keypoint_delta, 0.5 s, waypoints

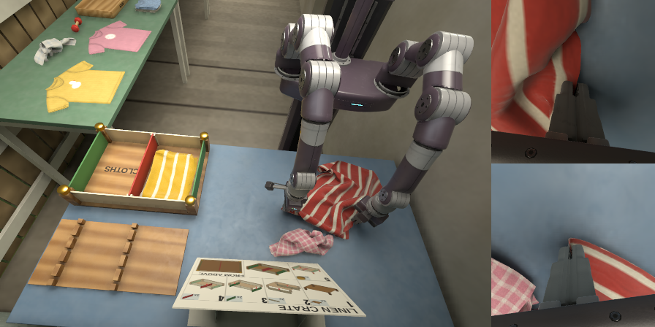R 206 796 337, 0 100 1, 5 -1 100, 2. L 484 826 307, -3 100 4, 60 5 -80, 4. Base. Camera 1644, 5 83 55, 100 -6 0

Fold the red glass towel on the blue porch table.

R500500500501500504500500495 L501503502498499505503499498 B500500500
